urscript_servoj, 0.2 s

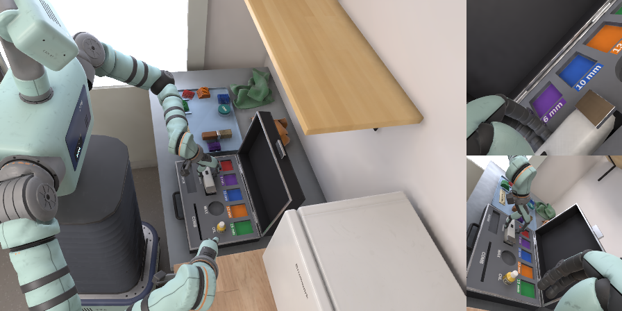R joints 25 55 6 110 129 -111 0, 421 -292 242, 3 10 -99, 35 93 11, 50, tips 13 8 105, 18 70 106, 3 71 105. L joints 45 33 -63 112 53 -114 125, 434 83 48, -2 -2 -100, -98 -21 3, 27, tips 13 -19 104, 17 -58 105, 4 -59 105. Torso joints 289. Base. Camera 381 -592 1061, 11 60 -79, 99 -3 12
servoj([0.4319, 0.9532, 0.1023, 1.9202, 2.2582, -1.9359, -0.0047]) # right
rq_move(98) # right
set_thumb([0.013, 0.008, 0.105]) # right
set_index([0.018, 0.070, 0.106]) # right
set_middle([0.003, 0.071, 0.105]) # right
servoj([0.7937, 0.5836, -1.1038, 1.9479, 0.9245, -1.9846, 2.1863]) # left
rq_move(170) # left
set_thumb([0.013, -0.019, 0.104]) # left
set_index([0.017, -0.058, 0.105]) # left
set_middle([0.004, -0.059, 0.105]) # left
set_torso([0.289])
set_base([0.000, 0.000, 0.0000])

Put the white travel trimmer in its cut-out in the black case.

rq_move(99) # right
set_thumb([0.012, 0.008, 0.105]) # right
servoj([0.7912, 0.5848, -1.1045, 1.9506, 0.9229, -1.9851, 2.1877]) # left
rq_move(216) # left
set_thumb([0.013, -0.024, 0.103]) # left
set_index([0.018, -0.055, 0.105]) # left
set_middle([0.004, -0.058, 0.104]) # left
set_base([0.000, 0.000, 0.0001])
